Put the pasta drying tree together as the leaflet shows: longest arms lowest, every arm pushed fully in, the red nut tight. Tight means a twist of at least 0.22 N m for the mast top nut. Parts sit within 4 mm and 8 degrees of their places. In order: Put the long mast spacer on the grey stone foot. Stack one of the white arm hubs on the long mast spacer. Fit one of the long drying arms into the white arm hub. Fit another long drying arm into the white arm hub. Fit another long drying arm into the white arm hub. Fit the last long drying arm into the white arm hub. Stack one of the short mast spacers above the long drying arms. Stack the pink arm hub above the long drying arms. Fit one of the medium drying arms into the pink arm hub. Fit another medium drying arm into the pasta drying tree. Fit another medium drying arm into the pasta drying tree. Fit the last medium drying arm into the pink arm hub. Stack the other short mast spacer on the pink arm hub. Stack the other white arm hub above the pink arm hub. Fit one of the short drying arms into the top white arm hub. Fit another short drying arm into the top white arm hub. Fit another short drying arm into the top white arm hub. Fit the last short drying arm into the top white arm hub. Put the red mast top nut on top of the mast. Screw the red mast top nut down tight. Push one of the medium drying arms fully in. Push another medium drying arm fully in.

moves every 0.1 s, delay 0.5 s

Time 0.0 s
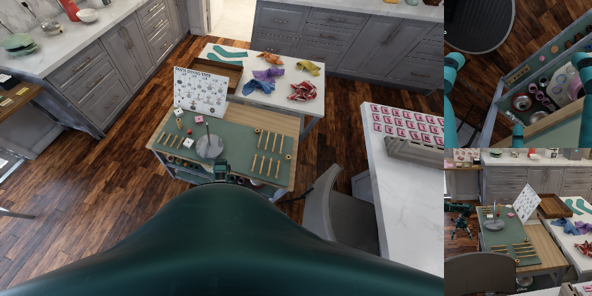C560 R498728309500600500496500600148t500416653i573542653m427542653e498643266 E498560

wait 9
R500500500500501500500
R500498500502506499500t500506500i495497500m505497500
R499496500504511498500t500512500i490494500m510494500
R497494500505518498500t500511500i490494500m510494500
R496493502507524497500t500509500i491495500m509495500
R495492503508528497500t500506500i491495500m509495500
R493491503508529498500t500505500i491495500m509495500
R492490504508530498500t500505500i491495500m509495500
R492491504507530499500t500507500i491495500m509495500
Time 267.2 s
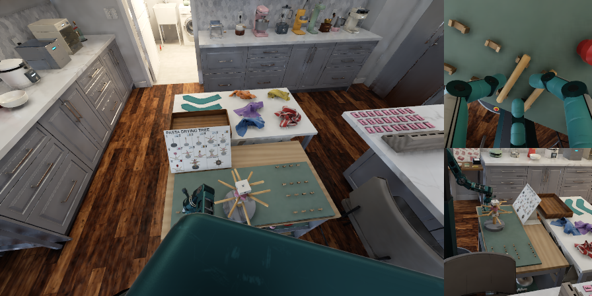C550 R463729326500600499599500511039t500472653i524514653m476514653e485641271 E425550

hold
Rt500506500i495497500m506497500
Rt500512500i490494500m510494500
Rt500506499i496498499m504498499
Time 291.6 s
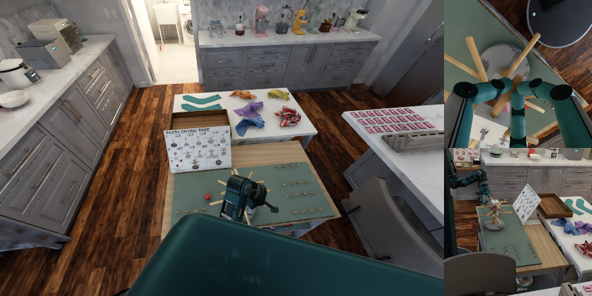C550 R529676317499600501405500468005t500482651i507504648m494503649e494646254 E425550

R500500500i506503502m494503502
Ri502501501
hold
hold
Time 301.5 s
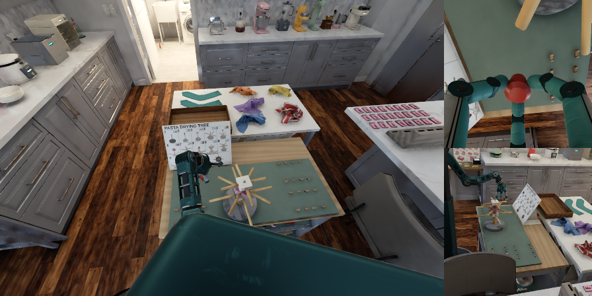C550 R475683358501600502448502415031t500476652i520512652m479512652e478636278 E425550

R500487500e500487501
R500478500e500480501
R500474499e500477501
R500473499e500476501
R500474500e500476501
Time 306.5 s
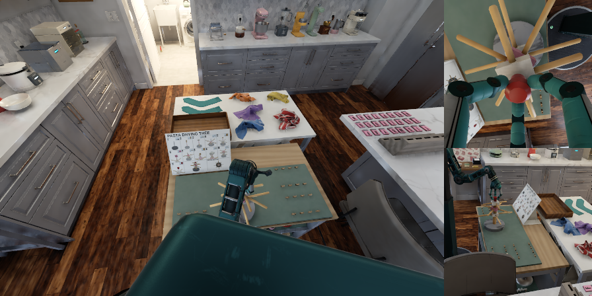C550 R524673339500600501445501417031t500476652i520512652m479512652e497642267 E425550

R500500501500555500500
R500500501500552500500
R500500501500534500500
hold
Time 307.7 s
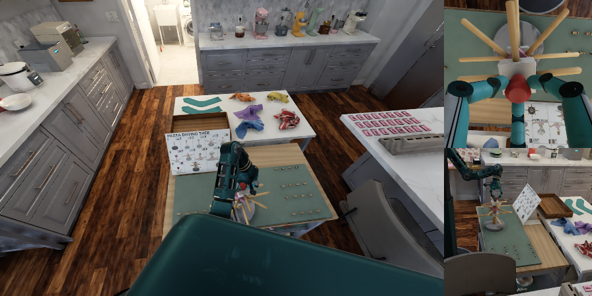C550 R524673339500600500406500533030t500477651i520512652m479512652e496633283 E425550

R500500500500486500500t500499500i501501500m499501500
R500501500500469500500t500499500i501501500m498501500
R500501500500452501500t500498500m498501500
R500500499500443500500t500498500i501501500m498501500
R500499498501441500500i501500499
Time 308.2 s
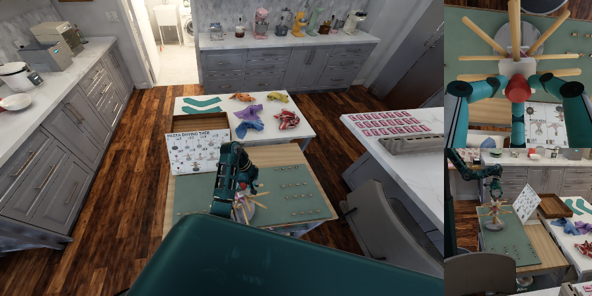C550 R524673339500600500404500528033t500475652i522512653m479512652e496634282 E425550

R501500499501440500500t500501500
R501500500501445500500t500499500i501501500m499501500
R501500500501464500500
hold
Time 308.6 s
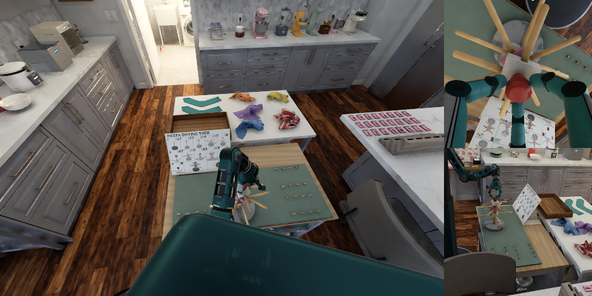C550 R524673339499600499402499479037t500473652i523513653m477513652e495637277 E425550

R500500500500498500500
Rt500499501
Rt500501501i497498500m502499500
R500500499500502500500t500507500i492496500m507496500
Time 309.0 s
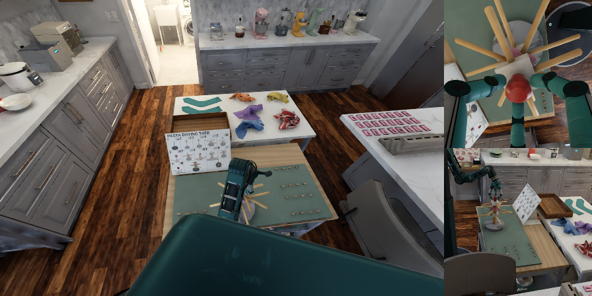C550 R524673339500600500449500414040t500472652i524514652m476514652e497642267 E425550

R500500499500505500500t500512500i490494500m510494500
R500500500499509500500t500501499i498499499m502499499
R500501500499515500500t500503497i493496495m507496496
R500501500500532500500t500509494i486492491m513492491
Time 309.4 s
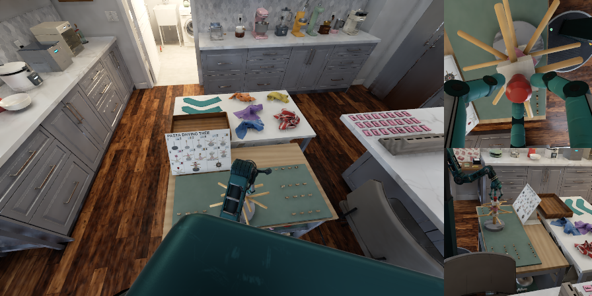C550 R524673339500600500451500413040t500471653i524514653m475514652e497642267 E425550

R499500500500548500500t500513495i483490491m517490491
R500499501500557500500t500512495i484491492
R500499501500559499500
R499499501499559499500
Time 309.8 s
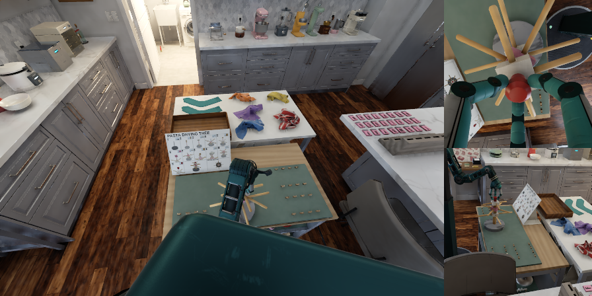C550 R524673339500600499440499420033t500475652i521512653m478513653e497641268 E425550

R500499501499555500500
R500499501500536500500
hold
hold
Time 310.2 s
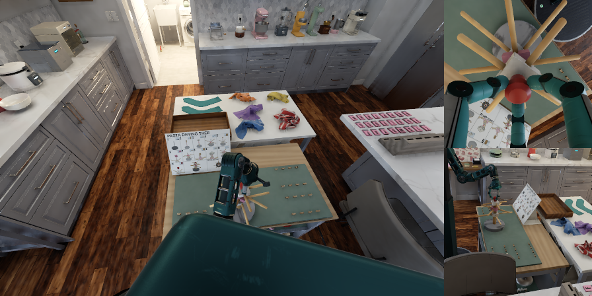C550 R524673339499600500404499471030t500477651i520511652m479512652e495639272 E425550

hold
R500499501500498500500t500506498i492495497m508495497
R500499501500496500500t500500499i499500500m501500500
R500499501500492500500t500499500i501500500m499500500
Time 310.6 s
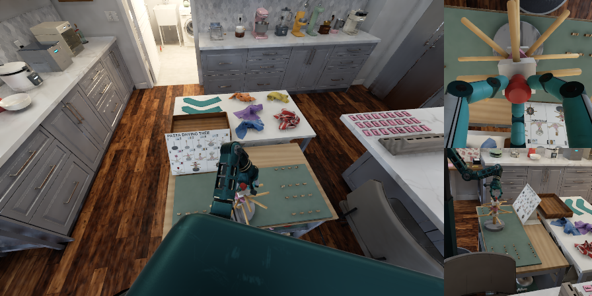C550 R524673339500600500406500534030t500477651i520511652m479512652e496633282 E425550

R500499500500486501500t500499500i501501500m499501500
R500500500500469501500t500498500i501500499m498501499
R500500499500452500500m498501500
R500500499500442500500
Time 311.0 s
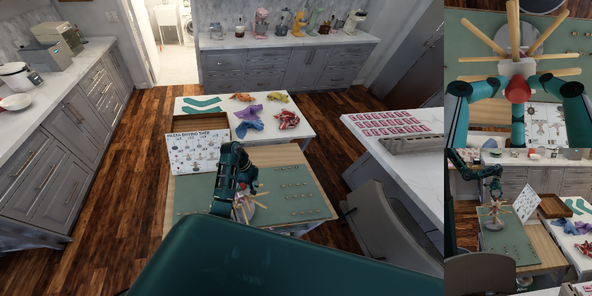C550 R524673339500600500405500531032t500476652i521512652m479512652e496633283 E425550

R500500499500441500500t500501500
R500500499501441500500t500501500
R501501499501445500500
R501500500501464500500
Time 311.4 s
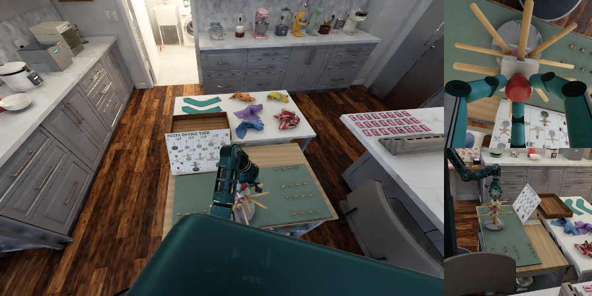C550 R524673339499600499401499490036t500473651i523513652m477513652e495637277 E425550

hold
Rt500499500i502501500
R500501500500500500500
hold
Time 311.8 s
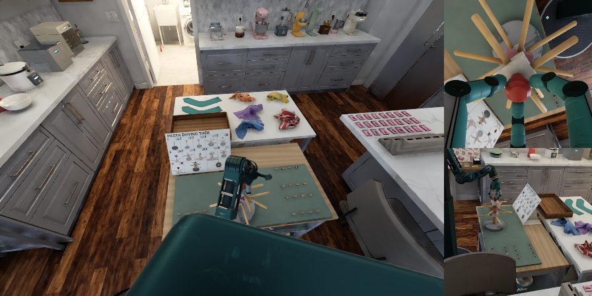C550 R524673339500600499440499420036t500474651i523513652m477514652e497641268 E425550

R500500499t500499501i501501501m499501501
Rt500501501i499499501m501499501
R500500499500502500500t500506501i494497501m506496501
R500500500500505500500t500511500i490494500m510494500
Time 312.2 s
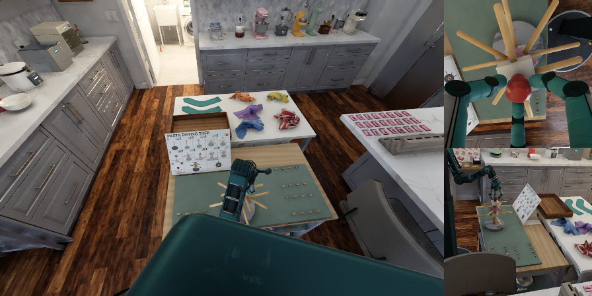C550 R524673339500600500451500413037t500474651i523513652m477514652e497642267 E425550

R500500500500509500500t500501500i498499499m503498499
R500500500500515500500t500504497i495497496m507496495
R500501499500531500500t500508495i490494493m512493492
R500500500500548500500t500510495i489494494m513492493
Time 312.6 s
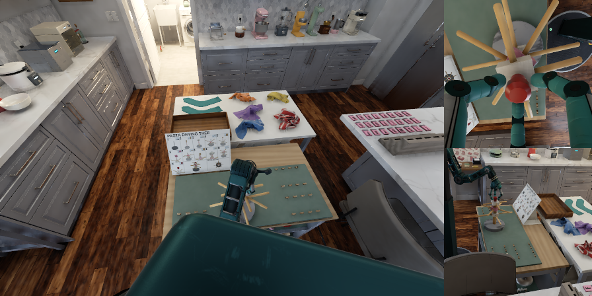C550 R524673339500600500450500413036t500474653i523513653m477513653e497642267 E425550

R500499500500557500500i489494495
R500499500500559500500t500511495i488493494m515491493
R500499500500559500500t500512495i486492494m516490492
R500498500499555500500i486492493m517490491
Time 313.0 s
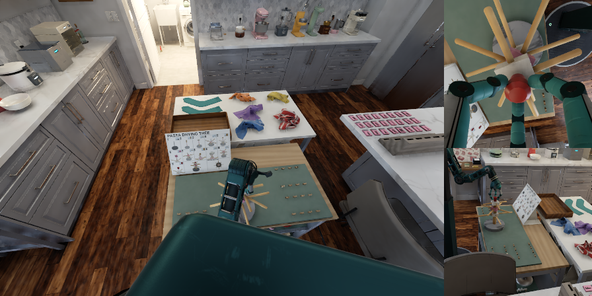C550 R524673339500600500430500428032t500476652i521512652m479512652e496641268 E425550

R500498500499535499500
R501498500499514499500t500513494
R500498500500502500500
Rt500508497i491494496m511493495
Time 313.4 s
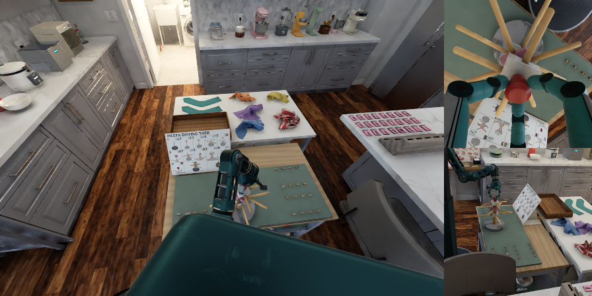C550 R524673339499600501400499503031t500477652i520512651m479512652e495636278 E425550

Rt500506497i493496497m508495496
R501498500500498500500t500502499i498499499m503498499
R500499500500496500500t500499500i500500499m499500500
R500499500500492500500i501500500
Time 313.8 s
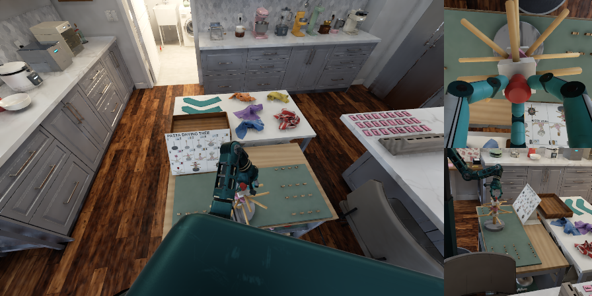C550 R524673339500600500406500534030t500477652i520512651m480512652e496633283 E425550

R500499499500486500500t500498500i501500500m498501500
R500500499500469500500
R500501499500452501500i501500500
R500501499500443500500
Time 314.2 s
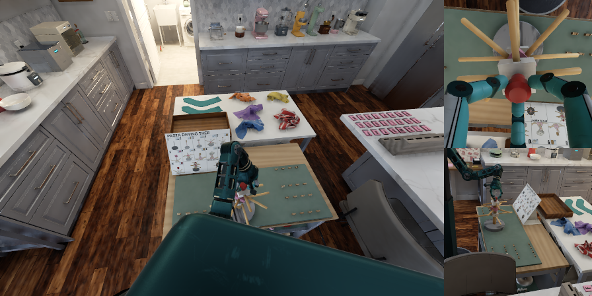C550 R524673339500600500405500532032t500476652i522512652m479512652e496633283 E425550

R500500499501441500500
R500500499501440500500t500499500m498501500
R501500500501445500500t500498500i501501500
R501500500501465500500
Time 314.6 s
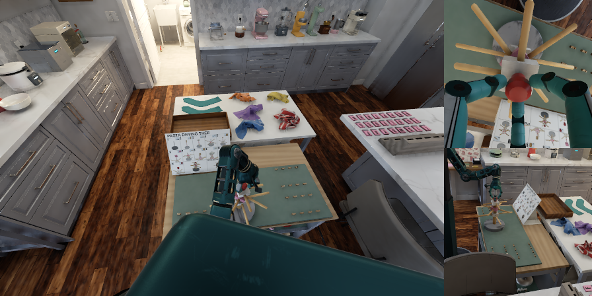C550 R524673339499600499401499490036t500474652i523513652m477513652e495637277 E425550

R500500500501486500500
hold
hold
hold
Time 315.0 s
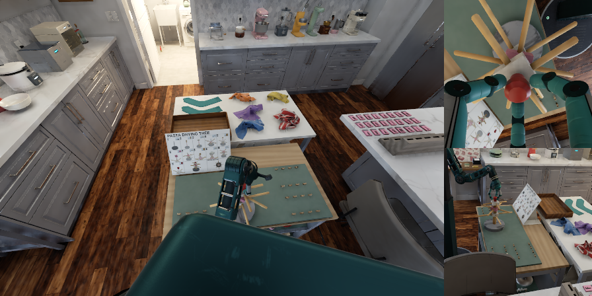C550 R524673339500600499440500420038t500473652i523514652m476514652e497641268 E425550

hold
R501500499499502501500t500504500i496498500m504497500
R501500500499504501500t500510500i492495500m509495500
R500500500500508500500t500510500i491495500m510494500
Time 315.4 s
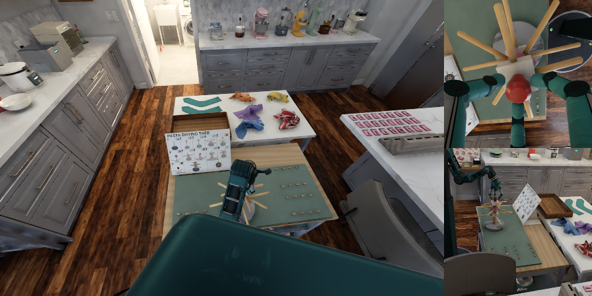C550 R524673339500600500451500413040t500472652i524514652m475514652e497642266 E425550

R500500500500515500500t500501500i499500500m502499499
R499501499499532500500t500502497i494497496m507496495
R499501500499548500500t500507495i489494493m513493492
R500500501500557500500t500512494i486492492m516491491
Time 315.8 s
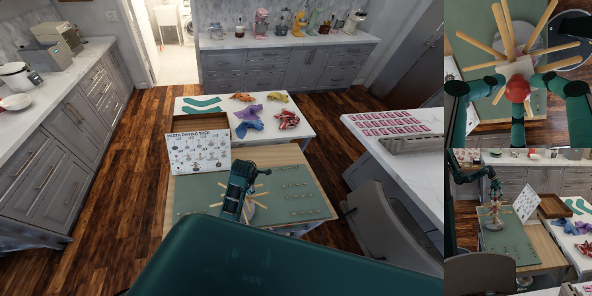C550 R524673339499600500448499414034t500475652i522512652m478513653e497642267 E425550

R500499501500559499500t500513495i486492493m516491492
R500499501500559499500
R501498501500555500500
R501498500500536500500
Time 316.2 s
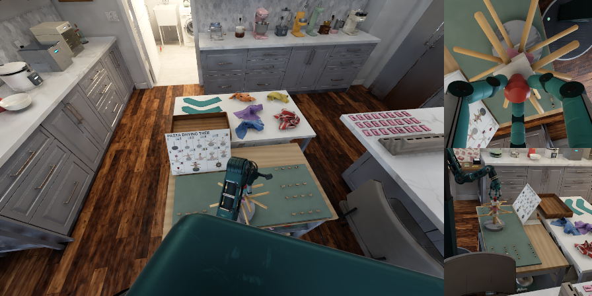C550 R524673339499600499418499443031t500475652i520511651m479512652e496640270 E425550

hold
hold
hold
R501499500500498500500t500506498i493496497m508495497
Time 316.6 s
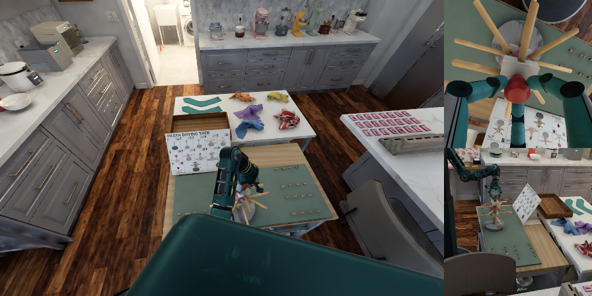C550 R524673339499600501402499521030t500476651i520511651m480512652e496635280 E425550

R501499500500496500500t500499500i499500500m501500500
R501499500500492500500i501500500m499500500
R501499500500486501500t500498500i501501500m499501500
R501500500500469501500m499501500
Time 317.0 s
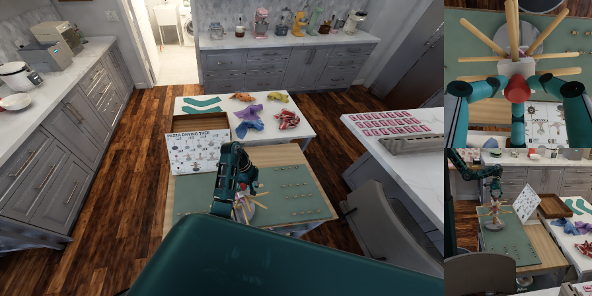C550 R524673339500600501406499533030t500476651i520511651m480512652e496633282 E425550

R500500500500452500500
R500500499500442500500i500500499
R500500499500440500500
R500500499501440500500
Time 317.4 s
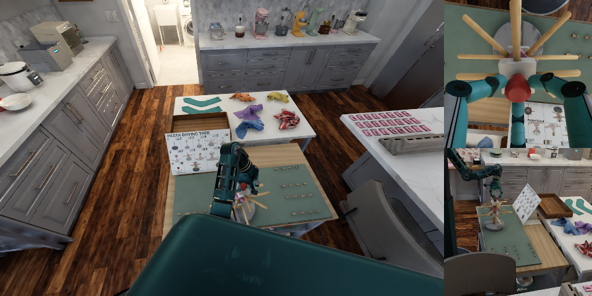C550 R524673339499600500403499523035t500474652i522513652m478513652e496634281 E425550

R500500500501445500500
R501500500501465500500m499501500
R501500500501486500500t500499500i501501501
hold
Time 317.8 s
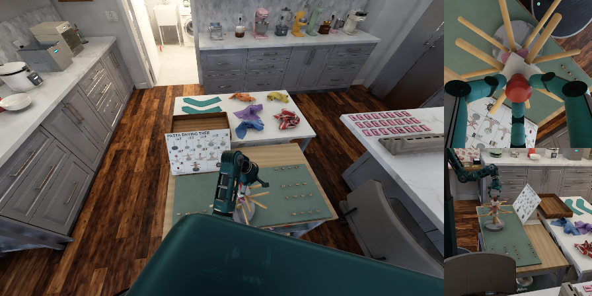C550 R524673339499600499414498450036t500473652i522513651m477513652e496640272 E425550

hold
hold
Rt500499500i501500500m499500500
R500500499500501500500t500504500i496498500m505497500
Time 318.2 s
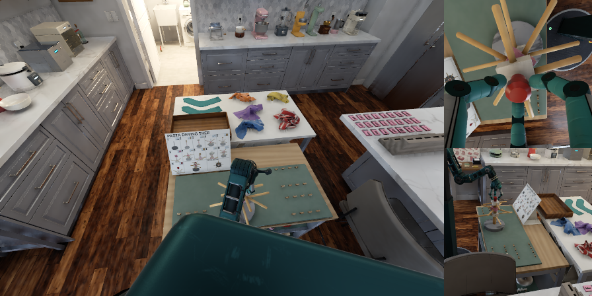C550 R524673339500600500451500413037t500473652i523513651m476514652e497642267 E425550

R500500500500503500500t500510500i491495500m510495500
R499500500500507500500t500511500i491495500
R500500500500511500500t500500499i498499499m503498498
R500501499499523500500t500504497i492496495m510494494
R500501500499540500500t500510494i486492491m516491490
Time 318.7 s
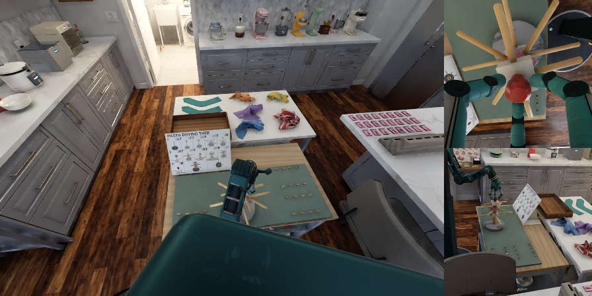C550 R525673339500600500451500413039t500472652i524514652m476514652e497642267 E425550

R499500500500553500500t500508496i490494494m513493493
R500499500500558500500t500508497i490494495m513492494
R500499500500559500500t500509496i488493494m515491493
R500499501499559499500t500511495i486492493m516490491
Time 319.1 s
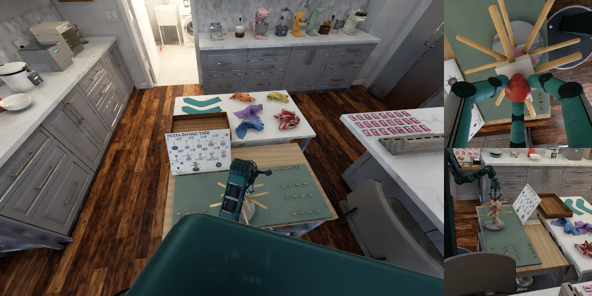C550 R524672339499600500440500420033t500476653i521512653m478513654e497641268 E425550

R500499501499546499500t500512495i485492493m517490491
R501499501500524499500t500511495
R501498500500507500500
hold
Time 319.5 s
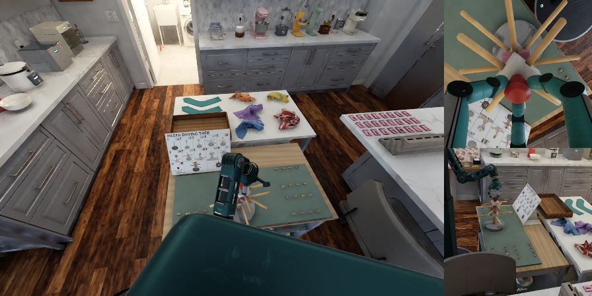C550 R524673339499600500404499471031t500476651i520511651m479512652e495639273 E425550

Rt500509496i488493494m514491493
R501499500500498500500t500505498i494496497m507496497
R501499500501497500500t500501500i499500500m501500500
R500499500501494500500t500499500i501500500m499500500
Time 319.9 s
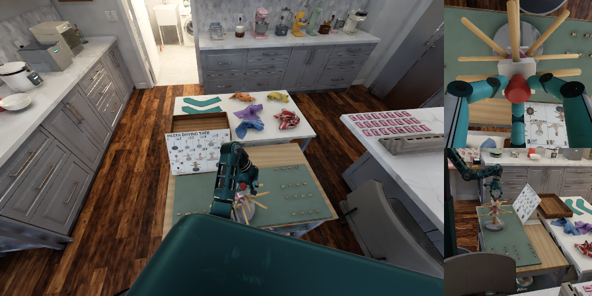C550 R524673339500600500406500534030t500477651i520511651m479512652e496633282 E425550

R500499500500491500500t500498500i501501500m499501500
R500500500500478500500t500498500m499501500
R500500500500459501500i501500500
R500500499500446500500
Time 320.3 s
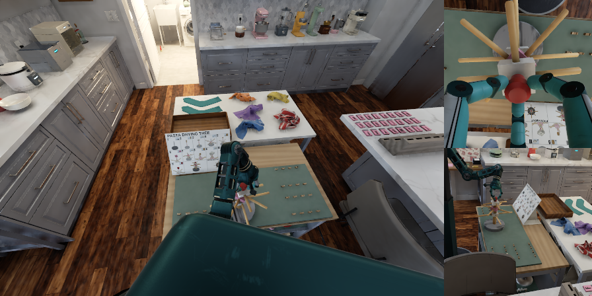C550 R524673339500600500405500532031t500476651i520512652m479512652e496633282 E425550

R500500499500441500500
R500500499500441500500
R501500500501441500500i501500500m499501500
R501500500501453500500
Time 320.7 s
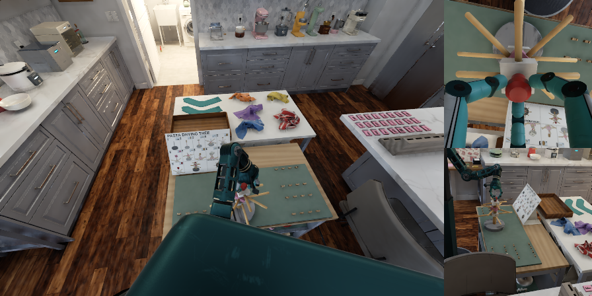C550 R524673339499600500400499510036t500474652i522513652m477513652e495636278 E425550

R500500500501476500500t500499500
Ri501501500m499501500
Rt500498501
Ri502501500
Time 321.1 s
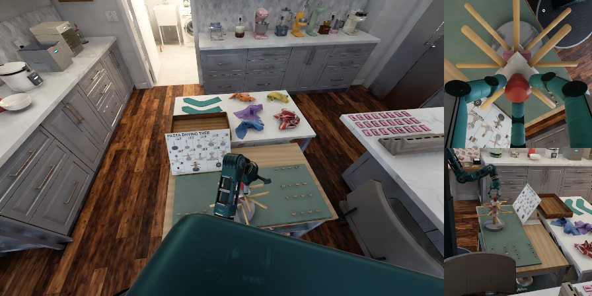C550 R524673339499600499426499433036t500474652i523513652m477513652e497641269 E425550

R500500500500501500500t500504501i496497501m505497500
R501500500500503500500t500511500i490494500m510494500
R500500500500506500500t500512500i490494500m510494500
R500500500500511500500t500503498i497498498m504497498
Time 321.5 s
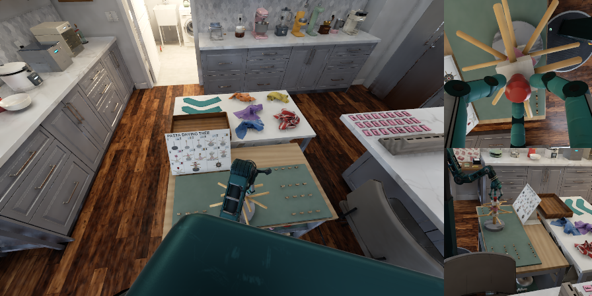C550 R524673339500600500451500413039t500473652i524514652m476514653e497642267 E425550

R500501499500523500500t500507495i491495494m511494493
R500501499500541500500t500512492i484491490m517490489
R500500500500553500500t500514494i483491491m518490490
R500499500500558500500
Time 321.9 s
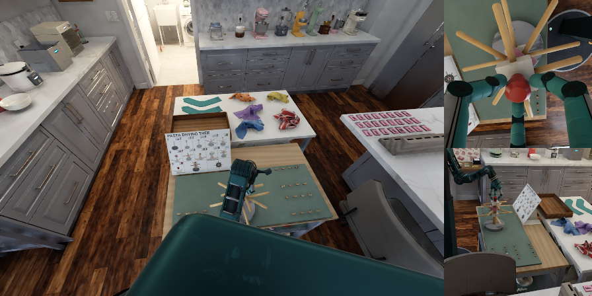C550 R524673339500600500448500414032t500476654i521512654m478512654e497642267 E425550

R500499500500559500500
R500499500500559500500
R500499500499546499500
R500499500499524499500
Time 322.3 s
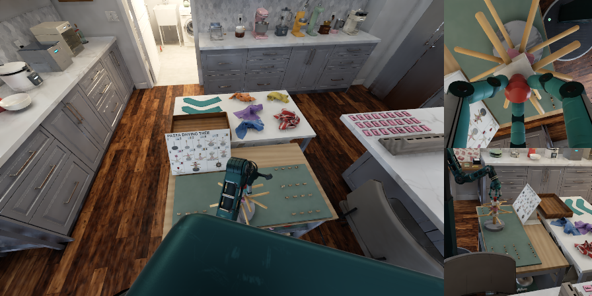C550 R524673339499600500418499443031t500477652i520512652m479512652e496640271 E425550

R500499500500507500500
hold
hold
R500499500500498500500t500507497i492495496m509495496
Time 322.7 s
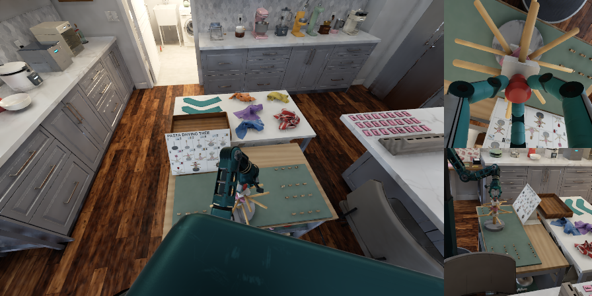C550 R524673339499600501401499513030t500477652i520512652m479512652e496635279 E425550

R500499500500495500500t500499500i499500500m501500500
R500499500500492500500i501500500m499500500
R500499500500486500500t500498500i501501500m499501500
R500500500500469501500t500498500i501501500m498501500
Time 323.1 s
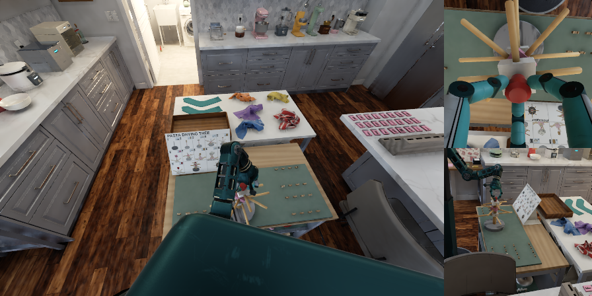C550 R524673339500600500406500534030t500477652i520512652m479512652e496633283 E425550

R500500499500452501500t500497500i502501500m498501500
R500500499500443500500m498501500
R500500499501441500500
R500500499501440500500t500499500i501501500m499501500
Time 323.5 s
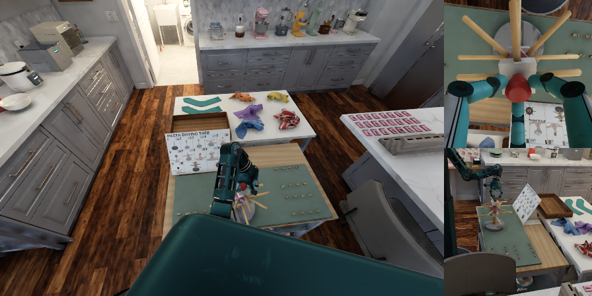C550 R524673339500600500403500526034t500475652i522513653m478513653e496634281 E425550

R501500499501444500500
R501500500501464500500
hold
R500500500500498500500
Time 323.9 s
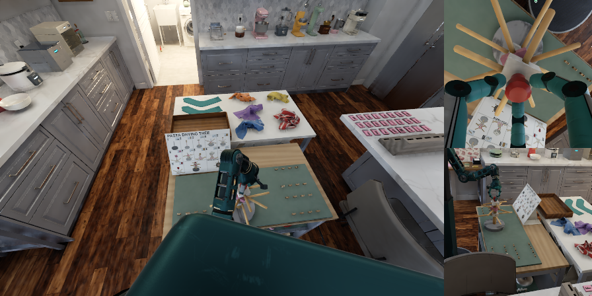C550 R524673339499600499408499460039t500472652i524514653m476514653e496640271 E425550

hold
hold
R500500500500502500500t500503500i497498500m503498500
R500500500500505500500t500508500i492496500m508496500
